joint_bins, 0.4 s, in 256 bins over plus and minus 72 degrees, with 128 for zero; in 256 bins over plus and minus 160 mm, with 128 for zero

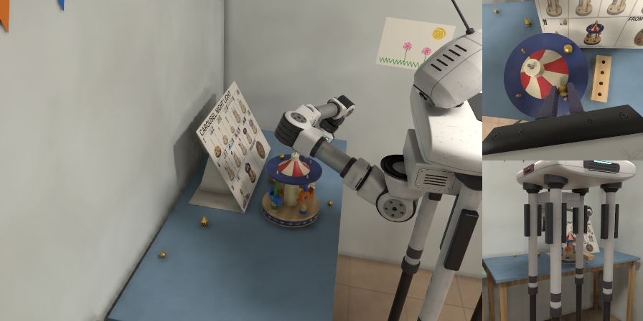R joints 13 110 94 109 94 101 -133, 523 -413 1041, 48 12 -87, 24 -97 0, 19. Torso joints 682. Base. Camera 462 1148 1912, 17 -84 -51, -98 -21 3

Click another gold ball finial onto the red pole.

132 127 129 129 127 129 124 0 128 128 128 128
